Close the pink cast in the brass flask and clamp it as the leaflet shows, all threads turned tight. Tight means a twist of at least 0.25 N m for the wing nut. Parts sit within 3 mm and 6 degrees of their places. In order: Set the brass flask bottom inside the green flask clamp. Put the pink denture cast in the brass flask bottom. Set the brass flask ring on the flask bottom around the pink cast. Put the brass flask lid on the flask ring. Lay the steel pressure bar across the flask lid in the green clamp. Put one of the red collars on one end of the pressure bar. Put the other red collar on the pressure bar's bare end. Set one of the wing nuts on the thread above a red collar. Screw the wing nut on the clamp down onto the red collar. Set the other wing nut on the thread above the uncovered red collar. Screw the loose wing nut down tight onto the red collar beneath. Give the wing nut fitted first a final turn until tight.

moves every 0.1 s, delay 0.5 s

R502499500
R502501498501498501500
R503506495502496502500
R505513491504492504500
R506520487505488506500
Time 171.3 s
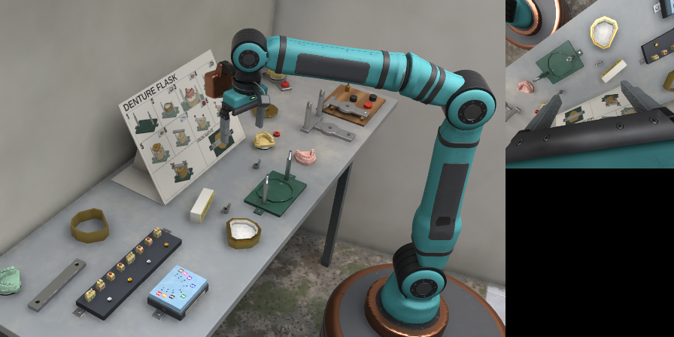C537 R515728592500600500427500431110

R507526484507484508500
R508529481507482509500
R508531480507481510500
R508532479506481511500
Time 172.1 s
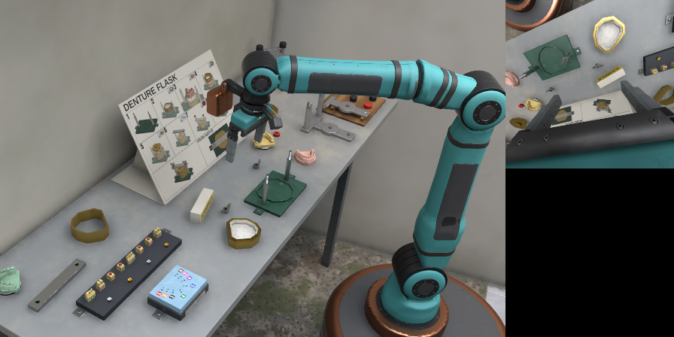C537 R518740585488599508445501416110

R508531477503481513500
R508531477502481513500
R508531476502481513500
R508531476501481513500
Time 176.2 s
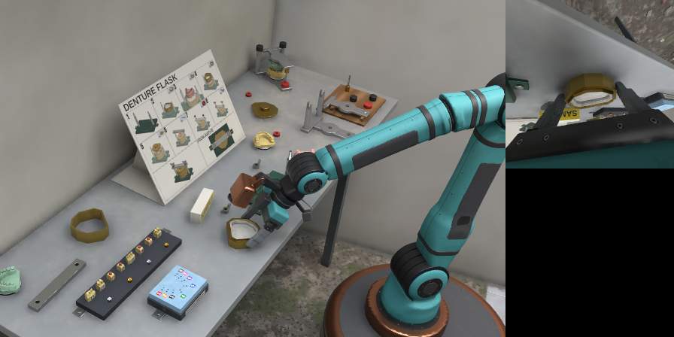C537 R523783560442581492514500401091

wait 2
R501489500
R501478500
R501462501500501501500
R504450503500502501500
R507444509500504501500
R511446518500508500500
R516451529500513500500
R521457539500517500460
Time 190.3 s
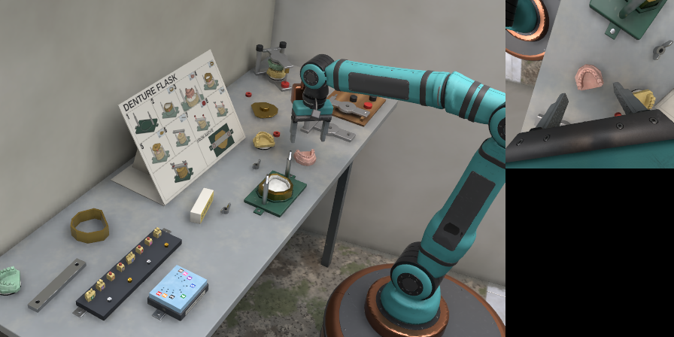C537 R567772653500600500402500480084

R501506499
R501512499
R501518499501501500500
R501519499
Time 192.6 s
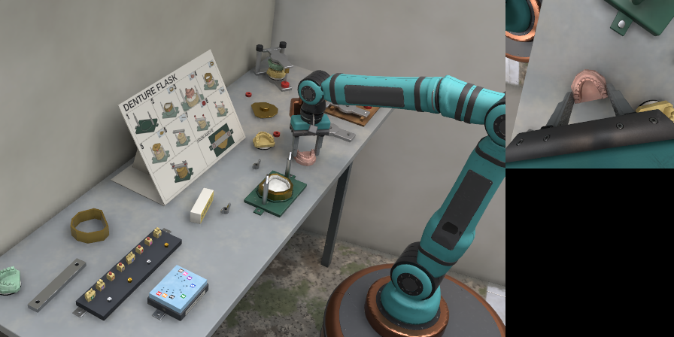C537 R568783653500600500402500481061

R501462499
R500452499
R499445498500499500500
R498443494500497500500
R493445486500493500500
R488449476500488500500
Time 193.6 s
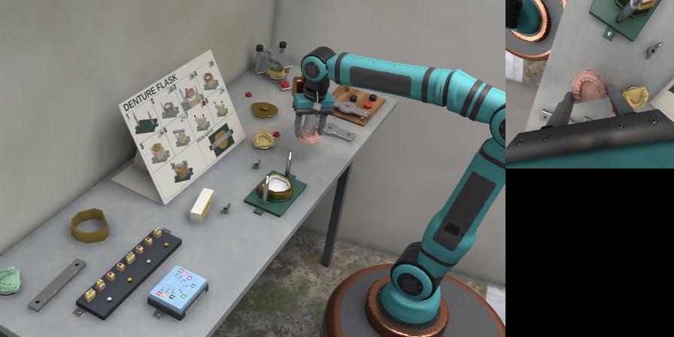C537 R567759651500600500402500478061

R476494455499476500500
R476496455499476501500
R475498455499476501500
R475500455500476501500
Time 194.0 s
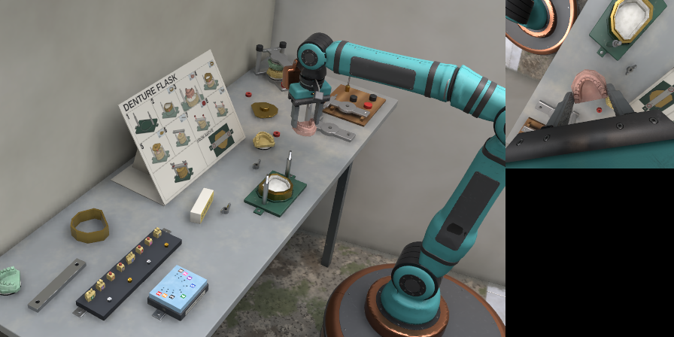C537 R560748640500600501409501458061

R476506457500477500500
R478514460500479500500
R482523467499483500500
R487530475499487500500
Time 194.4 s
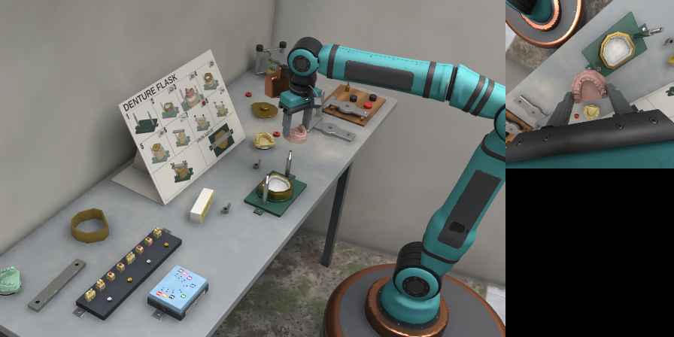C537 R552747625500600501425500434061

R492532484499492500500
R496532491500495500500
R499530496
R501529498500499501500
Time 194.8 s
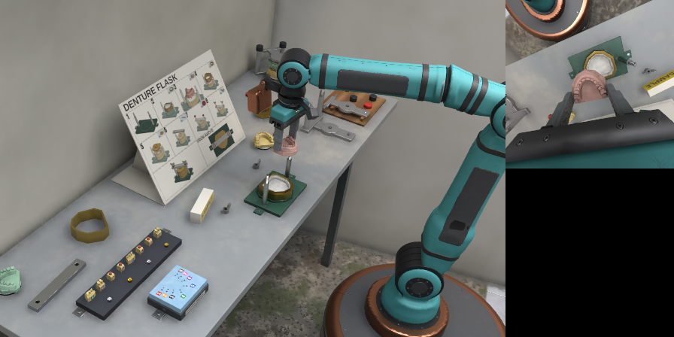C537 R544750612500600501443501418061

R501525499
R501521500
R501514500
R501508500
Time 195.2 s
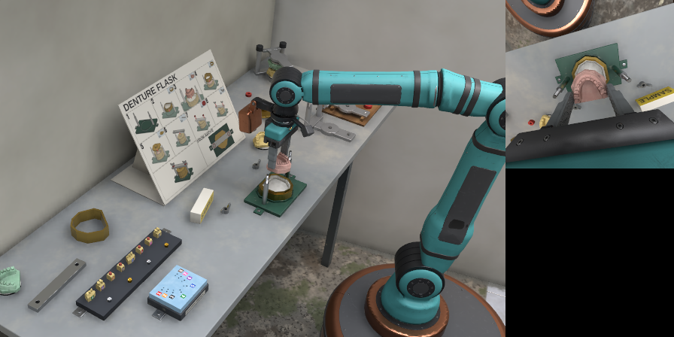C537 R542761608500600501450501414061

R501503500
hold
hold
hold
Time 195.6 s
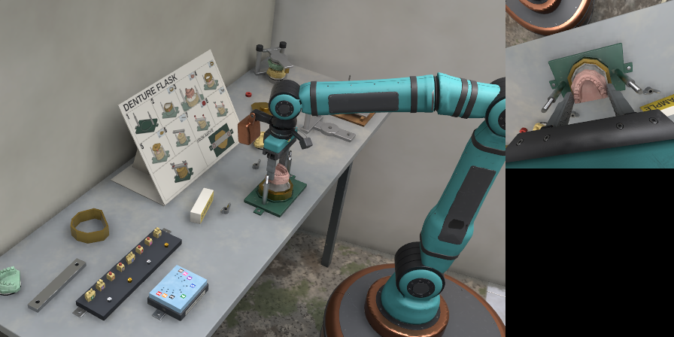C537 R542769607500600501450500414061

hold
R501503499
R501508499500500499500
R501511499
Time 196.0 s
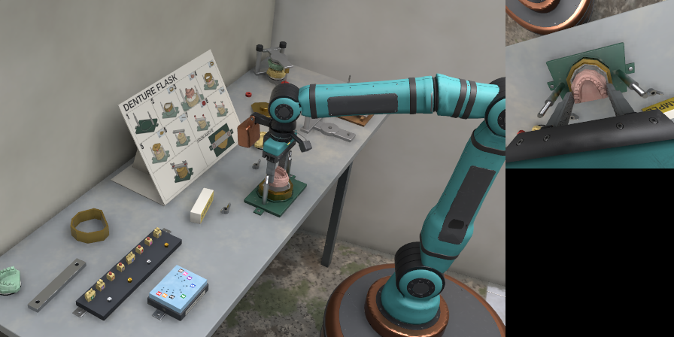C537 R542770607500600501450500414061

R501511499
R501510500
R501509500
R501506500
R501503500
hold
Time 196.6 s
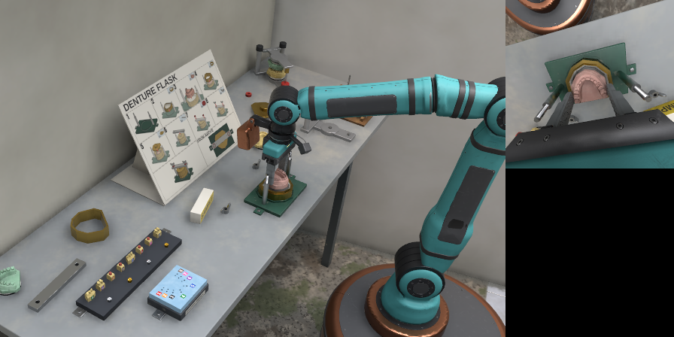C537 R542773607500600501450501414061

hold
hold
R501501500500500500513
hold
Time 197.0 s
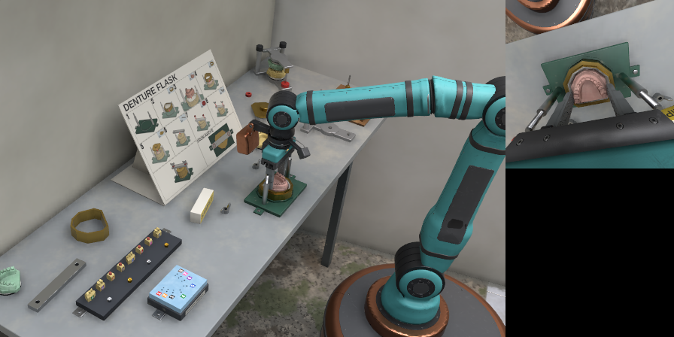C537 R542776607501600501450501414061

R501501499
hold
hold
hold
R501490499
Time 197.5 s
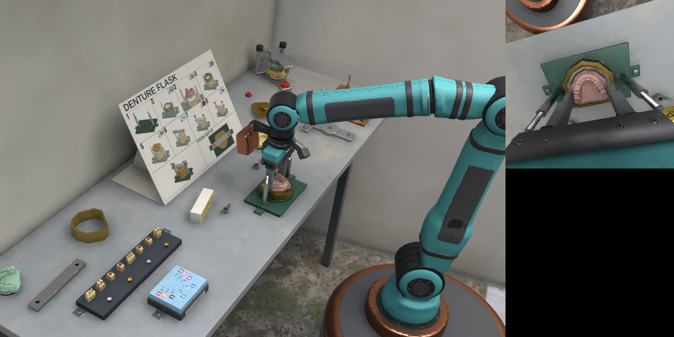C537 R542776607500600500450500414074

R501478499
R501461500
R501450500
R498443499
R493441496501501501536
R479448490501503502500
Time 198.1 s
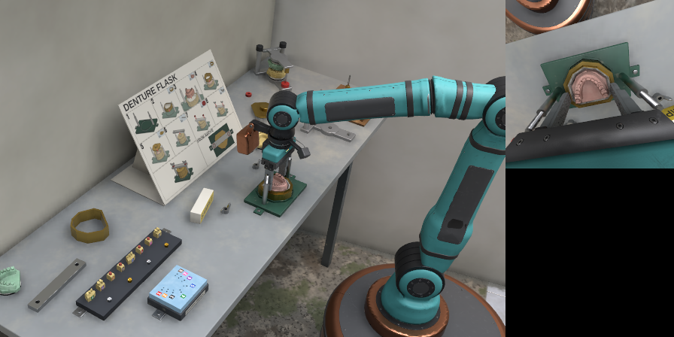C537 R542774607500600500450500414074

R465460484502506503500
R450479478503507504500
R442496474503508505500
R437508472504509506500
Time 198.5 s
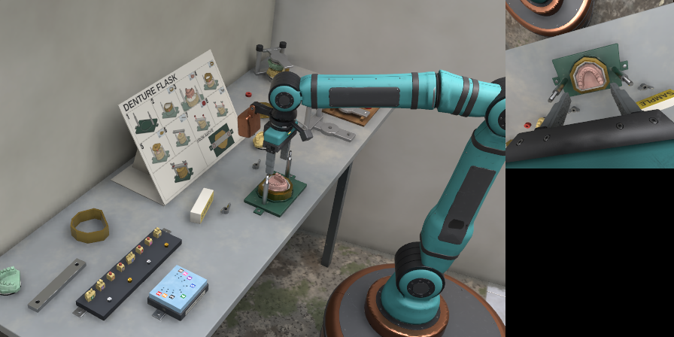C537 R541757607500600500450500414076

R436513471504509506500
R436515472504509506500
R436515472504509506500
R436516473504509506500
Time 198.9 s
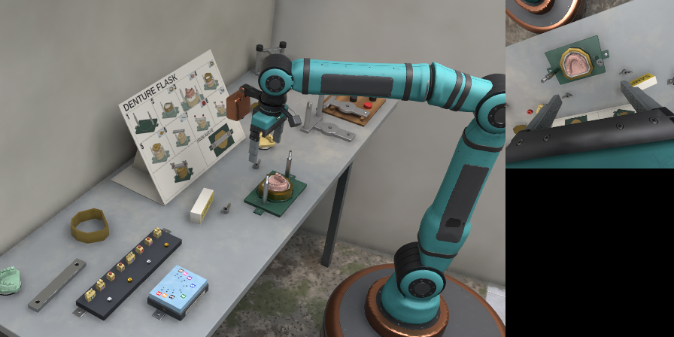C537 R527748601496600504443501418110

R437516472504510506500
R437516473504510505500
R437515472505509505500
R437515473505509505500
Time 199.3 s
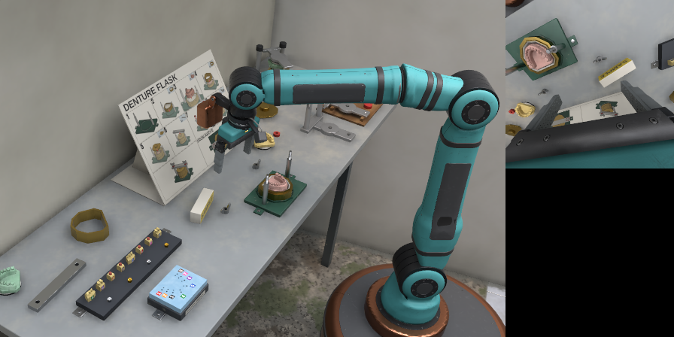C537 R505752591491599509435501424110

R437515473505509505500
R437515473505509505500
R437516473505509505500
R437516472506509505500
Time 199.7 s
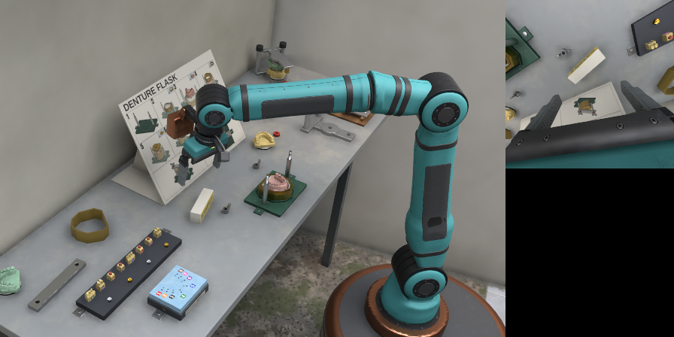C537 R484758582487598515427501432110

R437515473506509505500
R437515473506509504500
R438515473505509504500
R440515474505509504500
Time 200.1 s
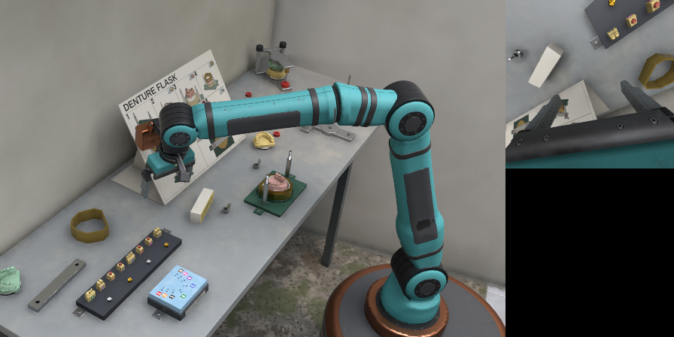C537 R463764573484596523420501440110

R445513476505508504500
R456510481505506503500
R468507486504505502500
R481503491
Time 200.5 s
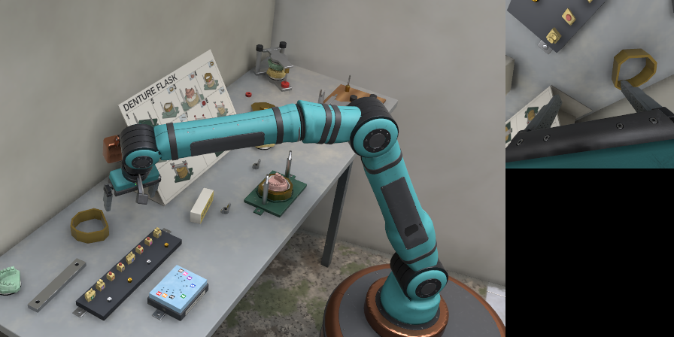C537 R441769564482593531414501449110

R490501495
R496500498
R499498499500500501500
hold
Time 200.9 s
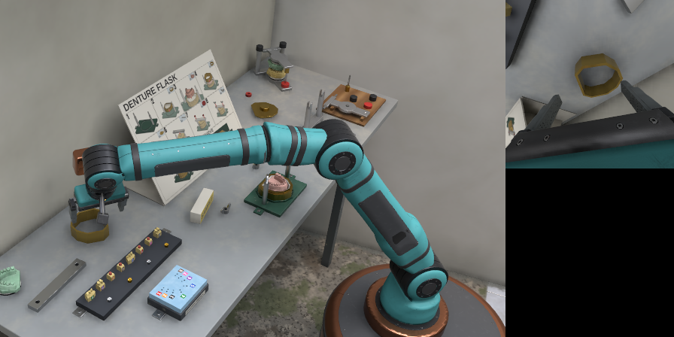C537 R425773557482591537410501456110

hold
hold
R501505502
R500512503
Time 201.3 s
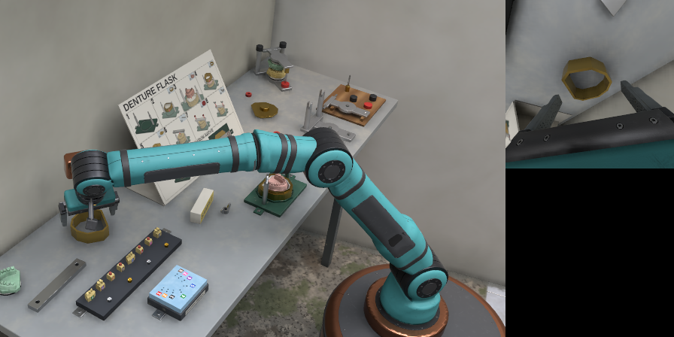C537 R422774555482591538410500457110

R499517504
R499519504
R499517504
R500514504
R500508502
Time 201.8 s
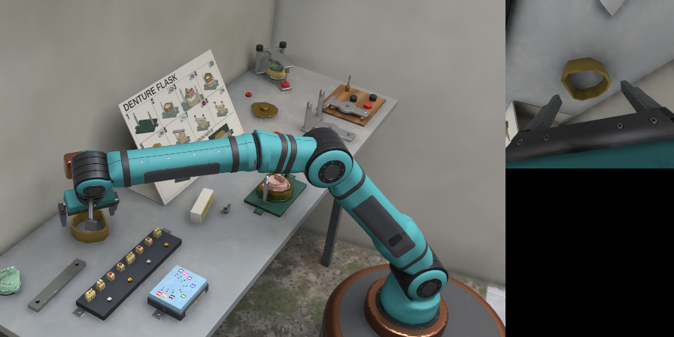C537 R422775555482591538410500457110

hold
hold
hold
R502499500500500500460
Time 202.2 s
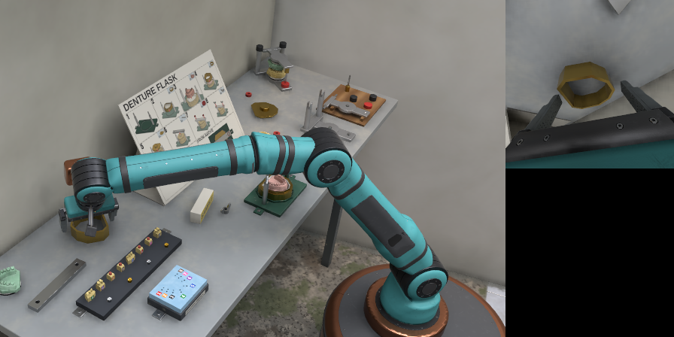C537 R421782557482591538410500457110

R502499500500500500460
R501498500500500500460
R501498500500500500460
R501498500500500500490
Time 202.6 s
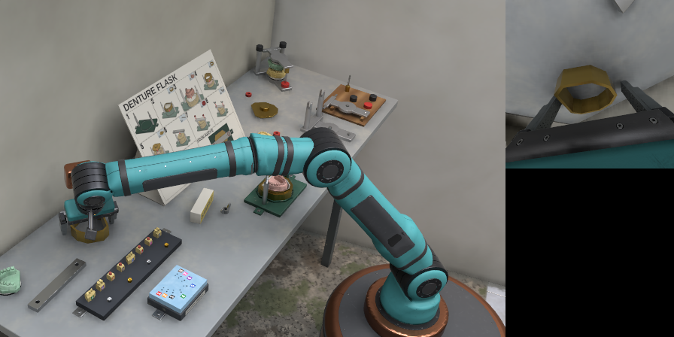C537 R421783557482591538410500457110

R502498500500500500490
R502498500500500500490
hold
hold
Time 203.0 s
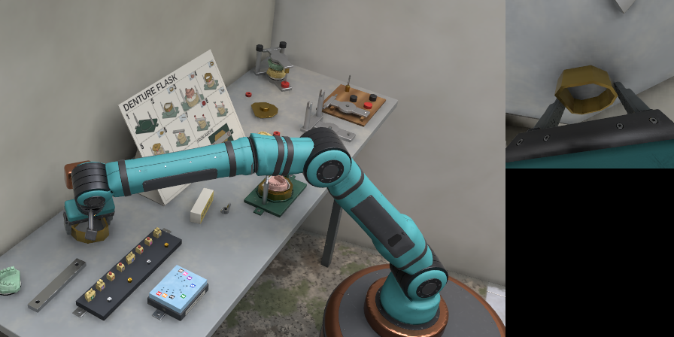C537 R421784557482591538410500457089

R501498500
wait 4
R501497500
hold
hold
R503487501
R507477502500498500500
R517465506500492501500
R529460511500486501500
R542462517500479501500
R552469520500474500500
R558477523500471500500
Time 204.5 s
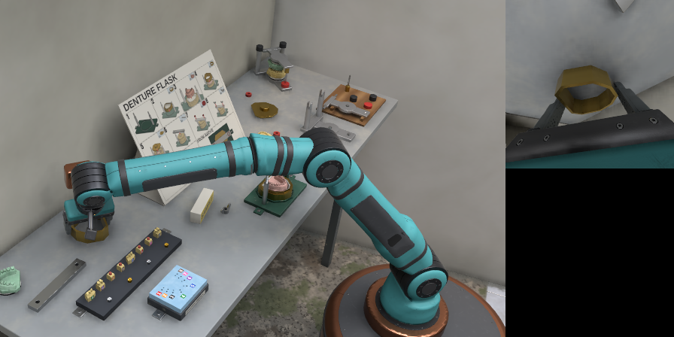C537 R421782557482591538410500457089

R561481523500469500500
R562483523500469500500
R562483523500469500500
R563483523500469500500
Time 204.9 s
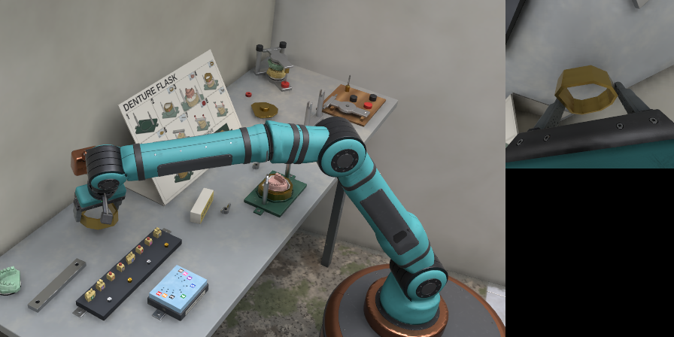C537 R430771561475591535418500442089

R563483523500468500500
R564483523500468500500
R564484523500468500500
R564484523500469500500
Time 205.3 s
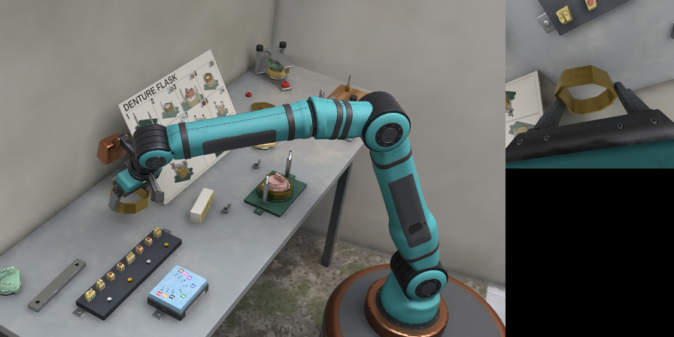C537 R450765569465591524443500418089

R564484523500469500500
R564484523500468500500
R565484523501468500500
R565484523501468500500
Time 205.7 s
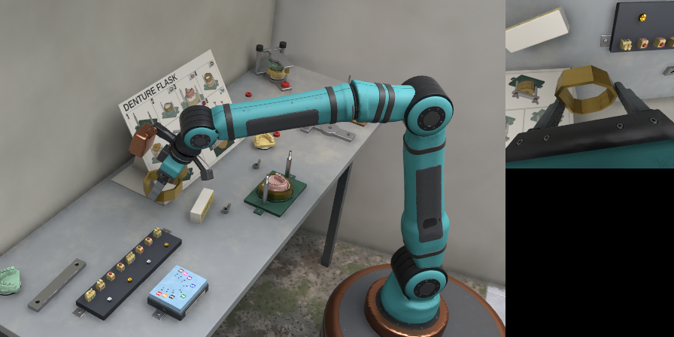C537 R470761577459591510477500403089

R565484523500468500500
R565484523500468500500
R565484523500468500500
R566484523500468500500
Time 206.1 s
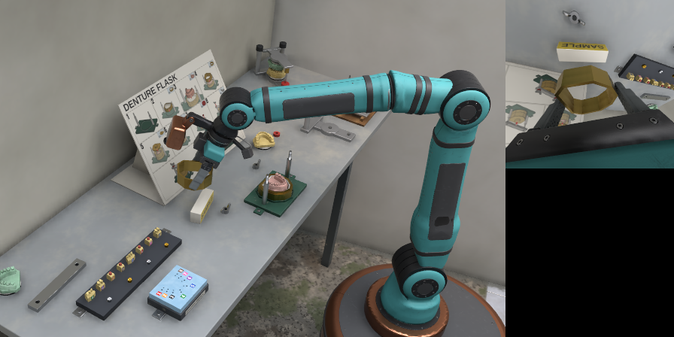C537 R491756585458591494513500401089

R565486523500469499500
R562493522500471499500
R556502521501473499500
R545515517501478499500
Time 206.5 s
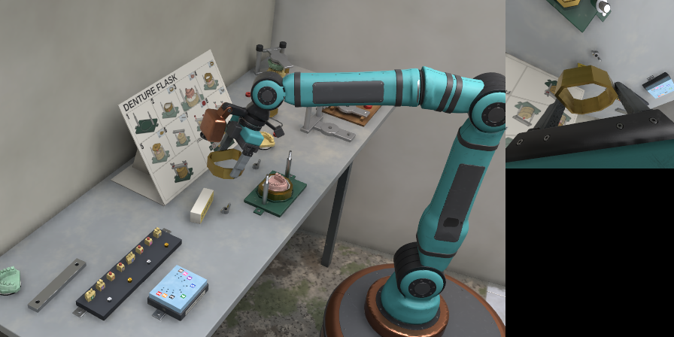C537 R512752593462590480548500412089

R533524512500484499500
R521530508500490499500
R512531504
R507529502
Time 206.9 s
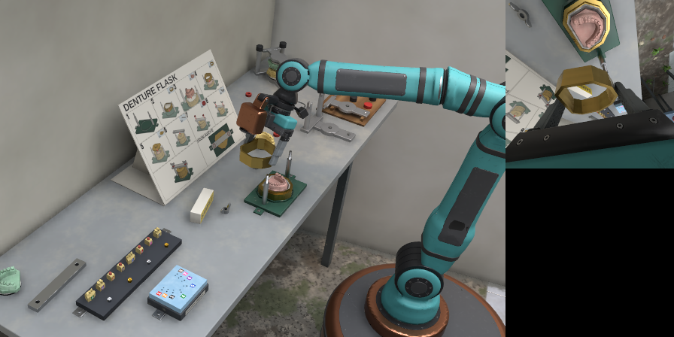C537 R533749601471590468575500434089

R504528501500499500500
R502524501
R501521500
R501514500
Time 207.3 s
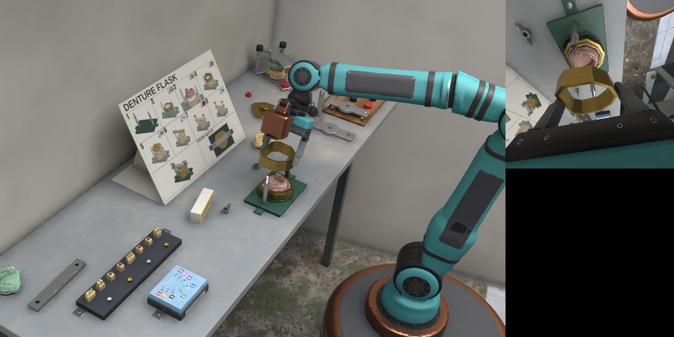C537 R543757605478590463586500449089

R501508500
R501503500
hold
hold
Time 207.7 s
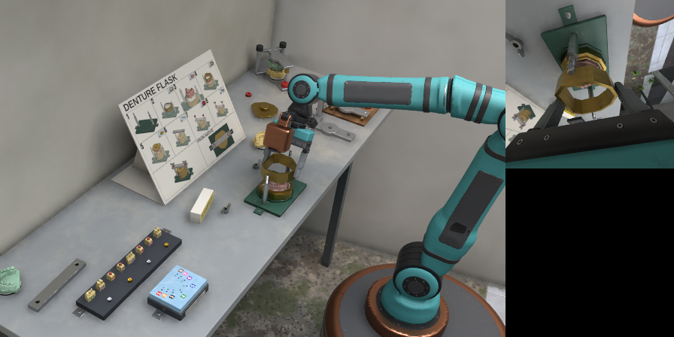C537 R544766605479590463587500450089

hold
hold
hold
hold
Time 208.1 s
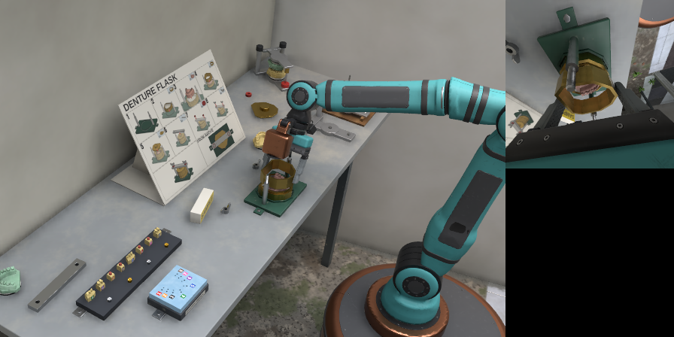C537 R544770605479590463587500450089

hold
R501498499
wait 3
R500503500
R499508499500499500500
R499511499
R500510499
R501507500
hold
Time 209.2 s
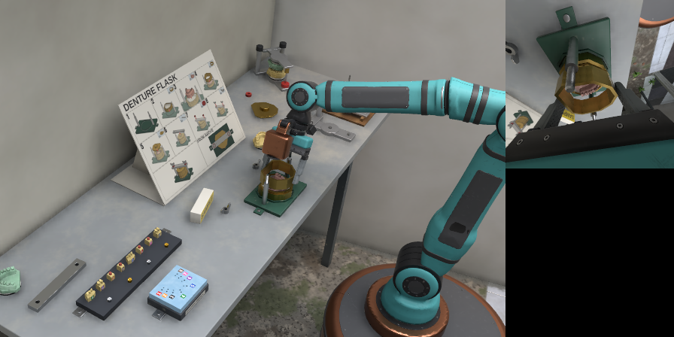C537 R544770605479590463587500450089

hold
R501499500
hold
hold
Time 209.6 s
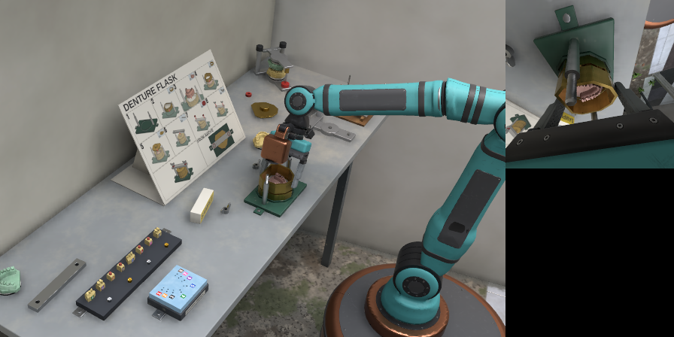C537 R544774605479591463587500451089

R501500499500500500510
R501500499500500500506
hold
hold
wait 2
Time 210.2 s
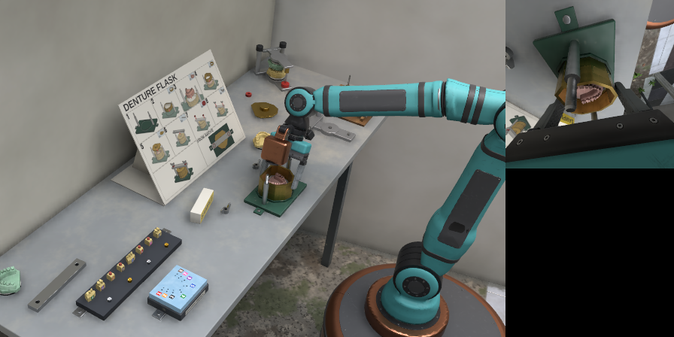C537 R544774605479590463587500451096

R502489502
R503478504
R505464508
R506455513
R506451523500502501500
R505454534499505501461
